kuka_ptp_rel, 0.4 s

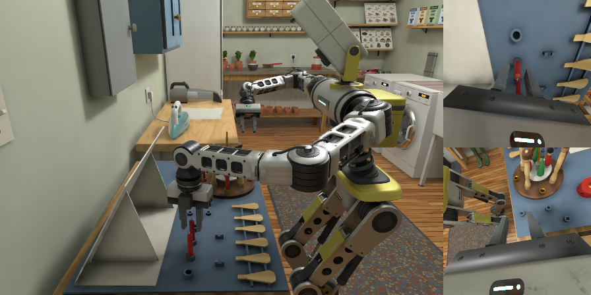R joints 64 91 -71 117 -49 67 -76, 330 -267 162, 0 71 -70, 100 0 0, 39. L joints 76 44 -79 72 -100 88 -78, 537 299 68, 0 0 -100, -97 26 0, 33. Torso joints 367. Base. Camera 461 1005 562, -1 -94 -35, -100 1 0

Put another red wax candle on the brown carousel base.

L: GRIP(0.0)
